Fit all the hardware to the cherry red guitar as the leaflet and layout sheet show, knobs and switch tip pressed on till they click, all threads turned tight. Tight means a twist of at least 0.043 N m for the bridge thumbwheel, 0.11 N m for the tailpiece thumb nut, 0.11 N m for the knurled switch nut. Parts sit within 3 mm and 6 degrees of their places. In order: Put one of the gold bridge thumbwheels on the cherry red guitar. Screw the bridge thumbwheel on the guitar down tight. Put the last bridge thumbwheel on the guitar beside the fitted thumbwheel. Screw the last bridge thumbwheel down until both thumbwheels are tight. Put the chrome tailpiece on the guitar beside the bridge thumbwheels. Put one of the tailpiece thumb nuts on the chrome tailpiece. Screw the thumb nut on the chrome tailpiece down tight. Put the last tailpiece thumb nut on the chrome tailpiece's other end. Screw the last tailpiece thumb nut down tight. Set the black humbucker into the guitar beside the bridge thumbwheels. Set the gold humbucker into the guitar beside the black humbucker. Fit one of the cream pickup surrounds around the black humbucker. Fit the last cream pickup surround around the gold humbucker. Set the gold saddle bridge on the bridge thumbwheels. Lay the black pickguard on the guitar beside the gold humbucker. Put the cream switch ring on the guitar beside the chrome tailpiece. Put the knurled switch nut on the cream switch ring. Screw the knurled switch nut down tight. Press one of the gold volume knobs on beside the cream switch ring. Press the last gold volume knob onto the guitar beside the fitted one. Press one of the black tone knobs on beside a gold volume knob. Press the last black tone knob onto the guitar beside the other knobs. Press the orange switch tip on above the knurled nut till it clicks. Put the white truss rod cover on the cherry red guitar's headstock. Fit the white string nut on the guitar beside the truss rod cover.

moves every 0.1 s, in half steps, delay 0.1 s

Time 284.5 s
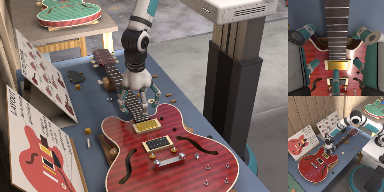C534 R486672491500600500582500443106t500423647i562480646m531542647r469543647l452484646e526533544

R452496623500508500500t500511500i488504500m493490500r507490500l511503500
R452496623502508499500t500511500i488504500m497496500r503496500l505501500
R452496623502510499500t500511500i489504500m497496500r503496500l504501500
R453498625501510502500t500511500i489504500m498497500r502497500l502501500
R451498625501510502500t500511500i490503500
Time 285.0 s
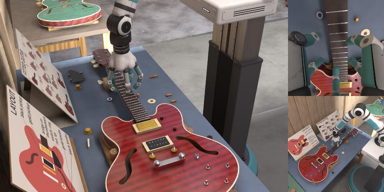C534 R473671523501600500577499437079t500439647i545486646m524533647r476533647l462487646e517525559

R452498623502510499500t500512500i496501500
R451498621502510499500t500512500i496501500
R452498623501510502500t500512500
R452498623501510502500t500505500i499500500r501499500l501500500
R452498623501510502500t500507498i488504497m493491497r507491497l511504497
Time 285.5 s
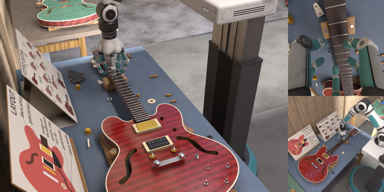C534 R459671555500600500571499430063t500457647i537488646m522531647r477531647l464488646e508522576

R450498624503510501500t500502500i499500500m500501500r500501500l500500501
R450498624502510499500t500502500m500501500r500501500l499500500
R452498623500510500500t500502500m503504501r497505501l495498501
R452500623501510502500t500502501
R452500623503510501500t500502500
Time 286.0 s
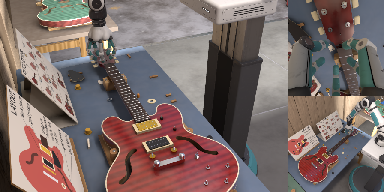C534 R445671587501600499565499424059t500461646i535488646m521530646r479530646l465489646e501523595

R452500623502510499500
R451504621501510502500m501501500
R451508621501510502500
R453516620501508502500
R454524617503506501500
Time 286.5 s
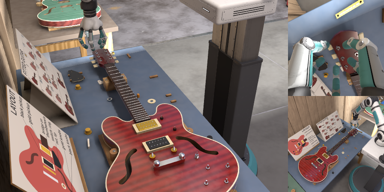C534 R431673619500600500557499418060t500462646i536488646m522531646r478531646l464488646e495530612

R462542602502506499500
R470556582
R481558547501502502500
R495546516
R502526499
